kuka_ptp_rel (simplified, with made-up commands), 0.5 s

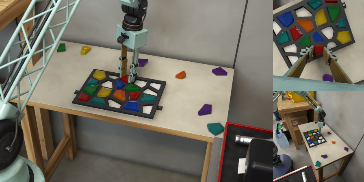R joints 11 51 90 3 45 18, 844 -152 892, -9 6 -99, 52 85 0, 44. Torso joints 161. Camera -609 -572 1935, 77 20 -60, 27 -96 2

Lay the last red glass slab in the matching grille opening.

GRIP(59.5)
